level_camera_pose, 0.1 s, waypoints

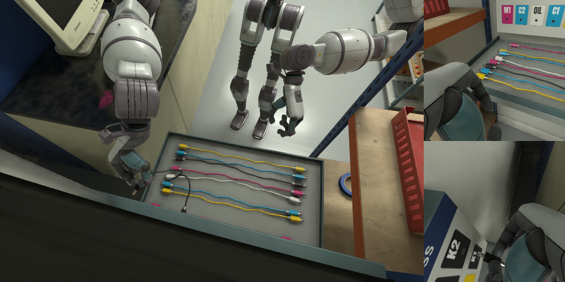R -235 548 159, 26 76 -59, -86 47 22, 0, tips 26 43 134, 27 70 137, 9 56 78. L 189 695 412, -41 89 -21, -45 1 89, 17, tips 24 -32 133, 25 -84 135, 9 -55 93. Base. Camera 1539, -7 88 46, 100 7 0
R441637290526576441414547522000t500500500i500500500m500500500 L547674353459589479455501589017t500500500i500500500m500500500 B500500500

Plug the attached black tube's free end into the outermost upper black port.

R441637290526576440414546522001t501512494i503486491m500501497 L547674353459589479455500589018i500499500
